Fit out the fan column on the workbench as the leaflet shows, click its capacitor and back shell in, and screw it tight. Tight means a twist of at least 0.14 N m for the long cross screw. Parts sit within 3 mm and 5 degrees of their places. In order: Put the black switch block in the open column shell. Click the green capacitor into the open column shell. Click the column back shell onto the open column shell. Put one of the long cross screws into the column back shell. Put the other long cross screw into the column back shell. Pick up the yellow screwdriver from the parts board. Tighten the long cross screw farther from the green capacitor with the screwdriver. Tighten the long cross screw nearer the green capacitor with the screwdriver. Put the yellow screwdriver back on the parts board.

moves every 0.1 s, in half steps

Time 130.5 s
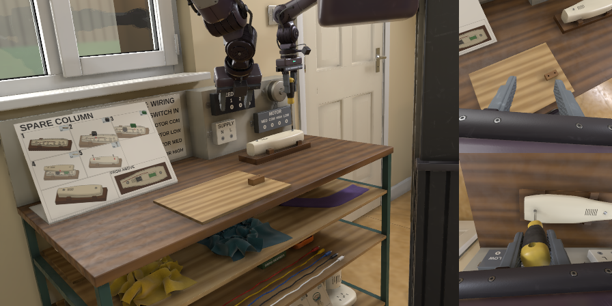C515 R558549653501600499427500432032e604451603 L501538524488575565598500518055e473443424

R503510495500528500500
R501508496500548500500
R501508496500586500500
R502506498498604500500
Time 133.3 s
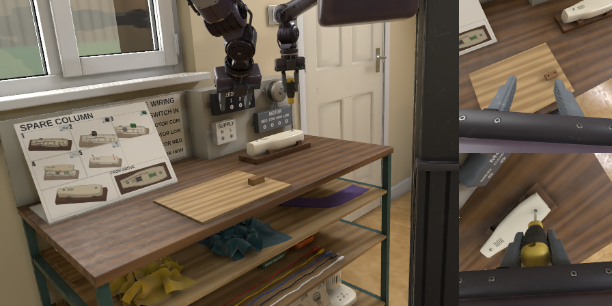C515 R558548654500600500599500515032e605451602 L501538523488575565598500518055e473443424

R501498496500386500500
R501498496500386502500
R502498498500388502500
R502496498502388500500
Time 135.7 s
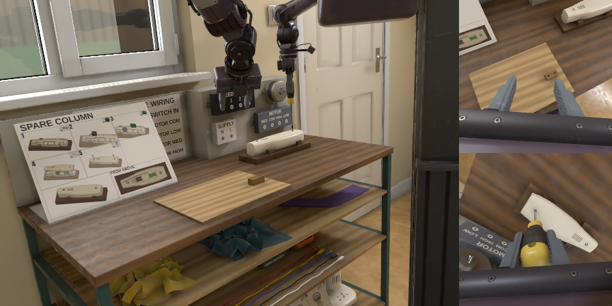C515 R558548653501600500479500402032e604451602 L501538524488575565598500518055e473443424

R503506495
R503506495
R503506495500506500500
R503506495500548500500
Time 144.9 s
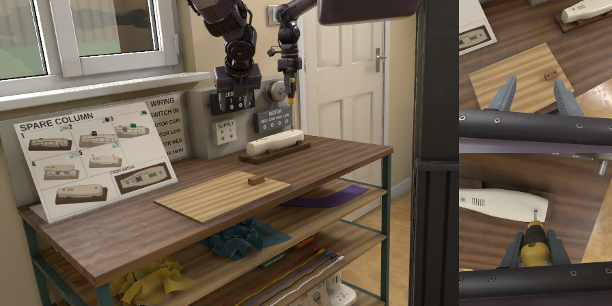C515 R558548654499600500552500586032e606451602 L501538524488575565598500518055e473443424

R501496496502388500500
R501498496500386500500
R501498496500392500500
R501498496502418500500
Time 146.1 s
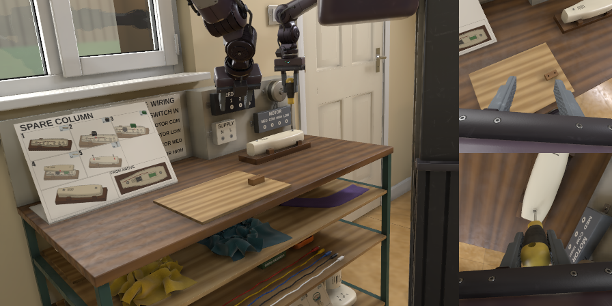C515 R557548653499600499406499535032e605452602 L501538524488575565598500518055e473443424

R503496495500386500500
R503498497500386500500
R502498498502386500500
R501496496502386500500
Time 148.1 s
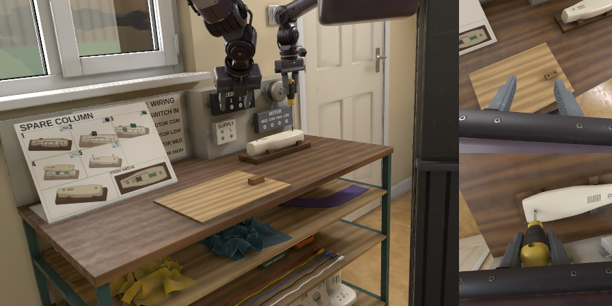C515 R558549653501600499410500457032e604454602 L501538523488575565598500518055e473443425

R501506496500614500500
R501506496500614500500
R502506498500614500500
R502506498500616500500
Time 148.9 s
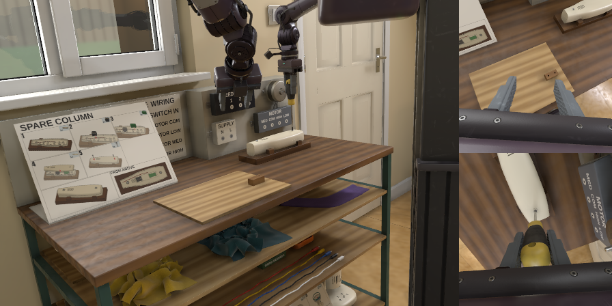C515 R558550653499600500474500597032e604454602 L501538523488575565598500518055e473443425

R502506498500616502500
R502506498500614500500
R502506498500614500500
R502506498502616502500
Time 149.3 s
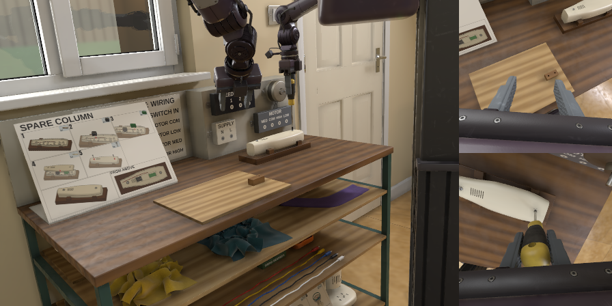C515 R558550654500600500558500582032e604455602 L501538523488575565598500518055e473443425

R503506497502616502500
R503506497500614502500
R502506498500614502500
R502506498502616500500
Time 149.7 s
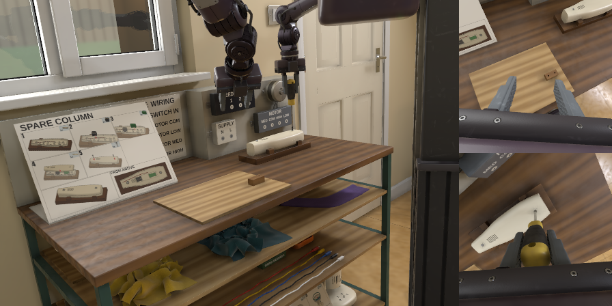C515 R558550653500600501600500508032e605454602 L501538523488575565598500518055e473443425

R502504498502608500500
R503500497502566502500
R503494497502522502500
R502492498
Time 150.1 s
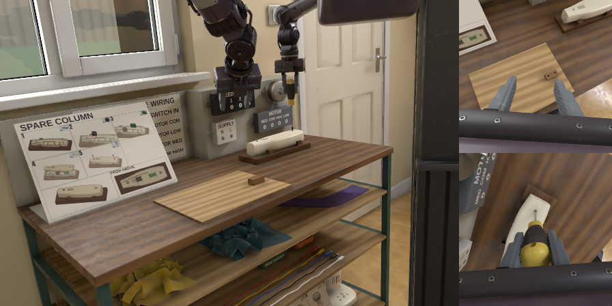C515 R558549653500600501595500468032e605454602 L501538524488575565598500518055e473443425

R502490498502494500500
R502490498502452500500
R501494496500408500500
R503496495500390500500
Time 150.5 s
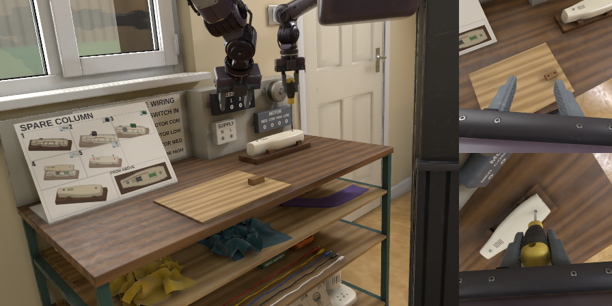C515 R558548654500600501599500515032e606453602 L501538523488575565598500518055e473443424

R503498495500388500500
R501498496500388500500
R501498496500388498500
R501498496502386500500
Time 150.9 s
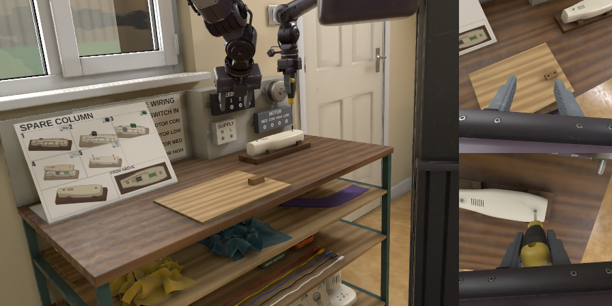C515 R557549654499600501552500585032e605453602 L501538524488575565598500518055e473443424

R501496496500386500500
R503496495500386500500
R503498493500386500500
R503498495502388500500
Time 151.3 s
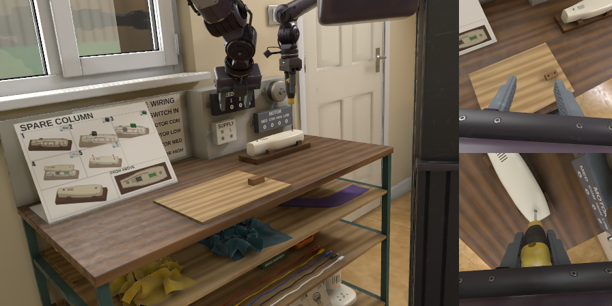C515 R558549653499600499467500595032e605454602 L501538524488575565598500518055e473443424

R501496496502388500500
R501496496500386500500
R503498495500386500500
R503498495502386500500
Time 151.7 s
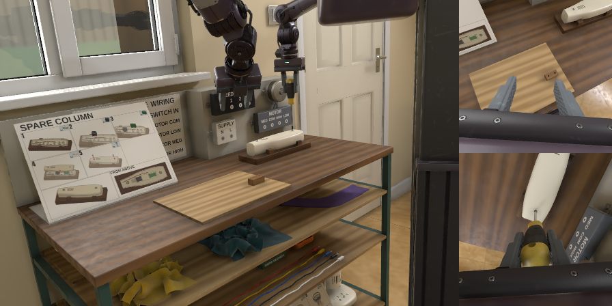C515 R557549653500600499406500535032e604454602 L501538524488575565598500518055e473443424

R503496495502386500500
R503496495500386500500
R503496497500386500500
R503498497500386500500
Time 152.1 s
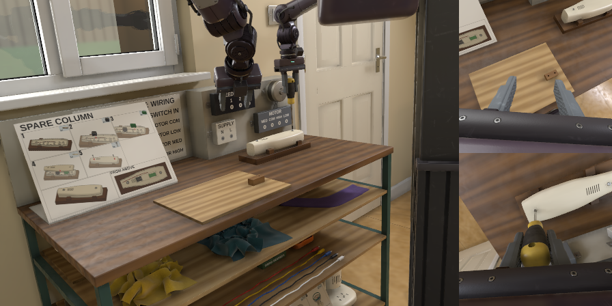C515 R558548653501600500413500450032e604454602 L501538524488575565598500518055e473443424

R503498495500388500500
R503496495500388500500
R502496498500394500500
R501496496500434500500
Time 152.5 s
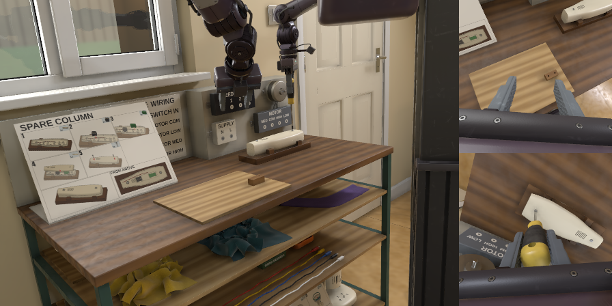C515 R558548653501600500470500405032e604453602 L501538524488575565598500518055e473443424

R503498495
hold
R503498495500500500500
hold
R501502496
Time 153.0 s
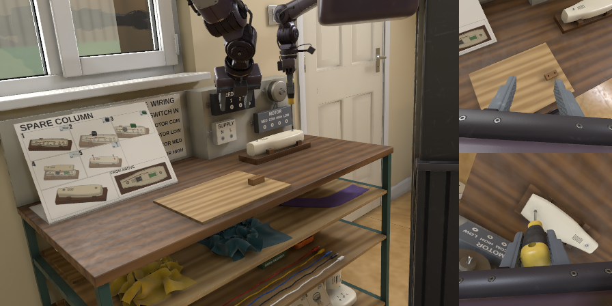C515 R558549653501600500479500402032e604453602 L501538524488575565598500518055e473443424

R502506498
R502506498
R503506495500506500500
R503506495502548500500
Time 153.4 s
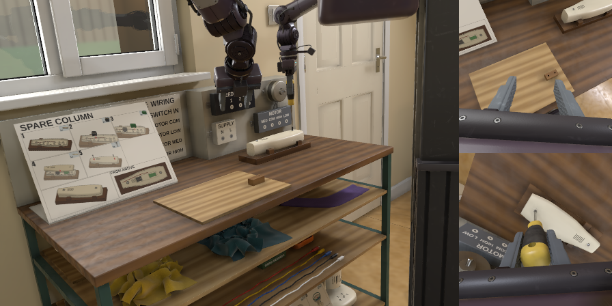C515 R558550653501600500472500404032e604454602 L501538523488575565598500518055e473443424

R501506496500592500500
R502504498500610500500
R501504496500614500500
R501504496500614500500
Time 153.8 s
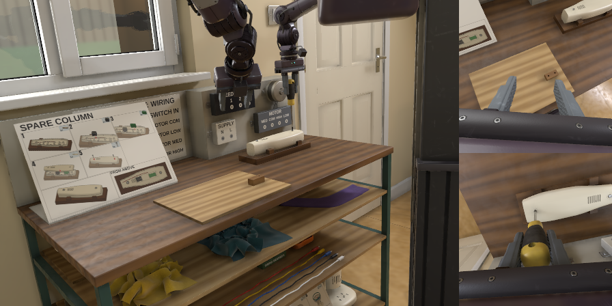C515 R558550653501600499410500456032e604455602 L501538524488575565598500518055e473443425

R501504496500614500500
R501504496500616500500
R501504496500616500500e498500498
R501504496500614500500
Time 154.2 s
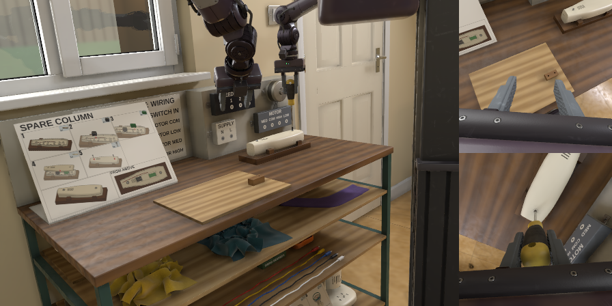C515 R558550653500600499409500541032e604455602 L501538523488575565598500518055e473443425

R502504498500614500500
R502504498500616502500
R502504498500616502500
R502504498500614500500
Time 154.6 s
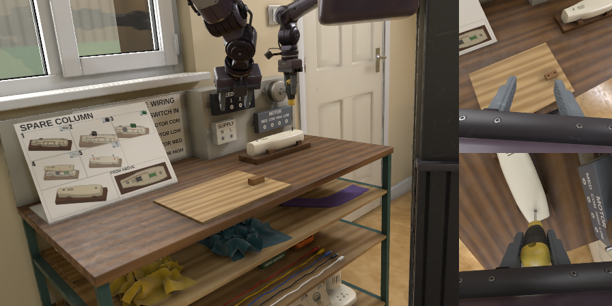C515 R558550653499600500474500597032e604454602 L501538523488575565598500518055e473443425

R502504498500614500500
R501504496500616502500
R501504496500616502500
R502504498500614502500
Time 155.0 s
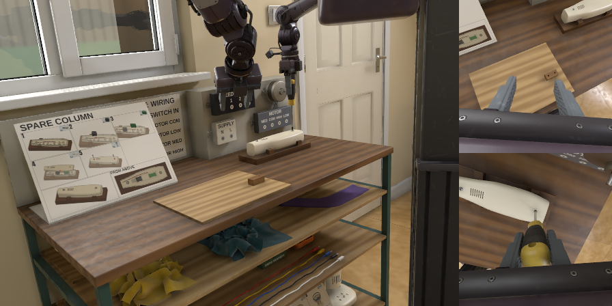C515 R558550653499600501558500582032e605454602 L501538523488575565598500518055e473443425

R502504498500614502500
R502504498500616500500
R502504498500616500500
R503504497500614502500
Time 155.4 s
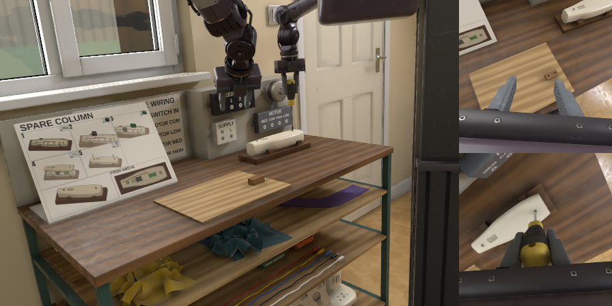C515 R558550654500600501600500507032e605455602 L501538523488575565598500518055e473443425

R503504495502606502500
R501500496502566500500
R502494498500524500500
R502492498
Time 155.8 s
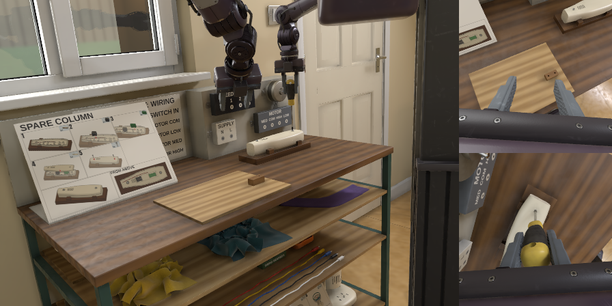C515 R558550654500600501595500468032e605455602 L501538524488575565598500518055e473443425

R501490496502492500500
R501490496502454502500
R503492495502416502500
R503496495502398500500
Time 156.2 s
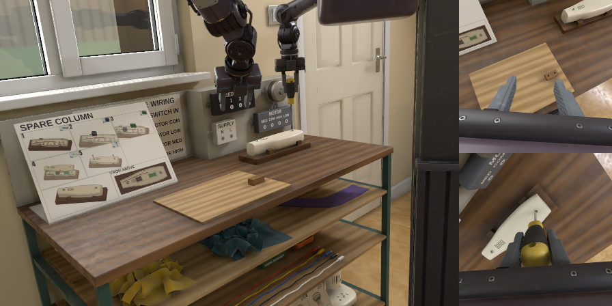C515 R558548654499600502599500512032e606453602 L501538523488575565598500518055e473443424

R503498495500396498500
R502498498500396500500
R502498498500396500500
R503496495500394500500
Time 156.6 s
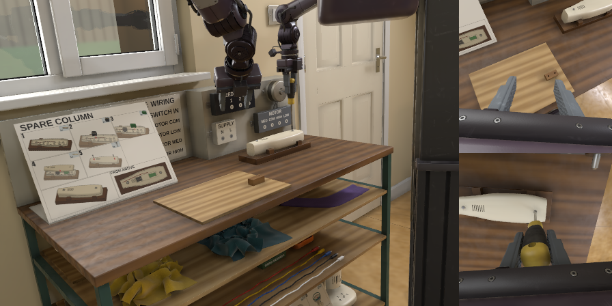C515 R558549654499600500560500580032e605453602 L501538524488575565598500518055e473443424

R503496493502394500500
R501496496502394500500
R501498496500394500500
R501498496500396500500
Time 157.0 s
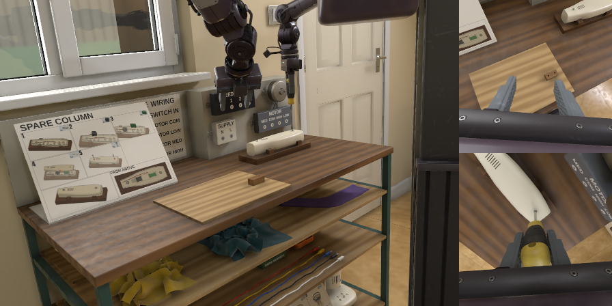C515 R557549654499600499483500599032e605454602 L501538523488575565598500518055e473443424

R503498495502396500500
R503496495502394500500
R503496495502394500500
R503496495500394500500
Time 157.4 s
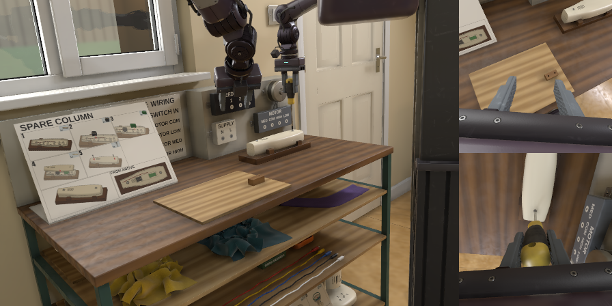C515 R557549653500600499416500555032e605454602 L501538524488575565598500518055e473443424

R503496495500402500500
R503498495500440500500
hold
hold
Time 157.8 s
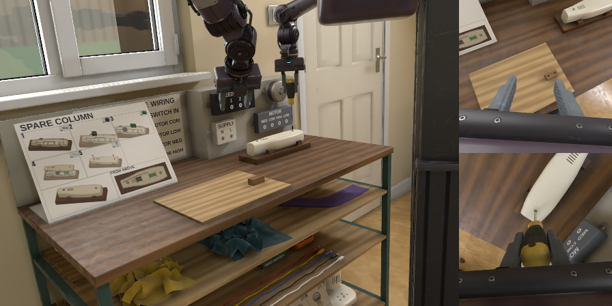C515 R558549653500600499402500521032e604454602 L501538524488575565598500518055e473443424

hold
R501500496500498502500
R501506494
R503506495
R501506494500508500500
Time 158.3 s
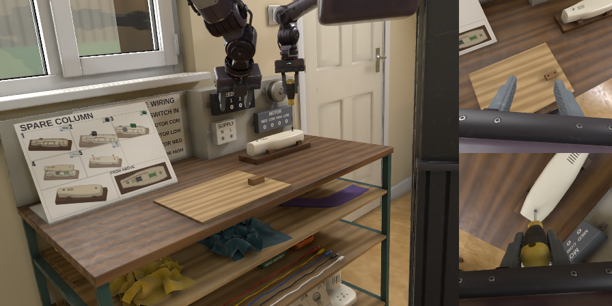C515 R558550653500600499402500520032e604454602 L501538523488575565598500518055e473443424

R501506496500550500500
R501504496498592502500
R501504496498610502500
R501504496498616500500
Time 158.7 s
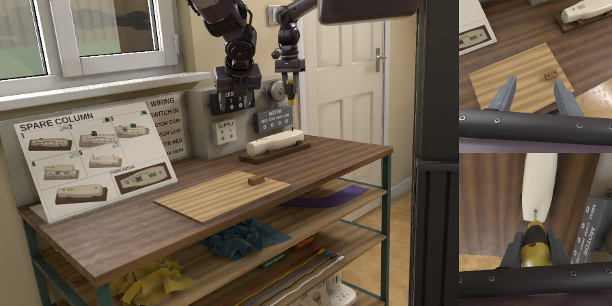C515 R558550653499600500430500571032e605454602 L501538523488575565598500518055e473443425

R501504496498616502500
R501504496500616502500
R501504496500616502500
R502504498498614502500
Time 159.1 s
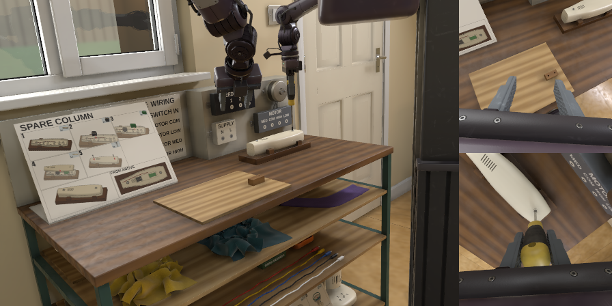C515 R558550653499600501510499599032e605454602 L501538523488575565598500518055e473443425

R502504498498614502500
R502504498500608502500
R501504496500566502500
R502504498500524502500
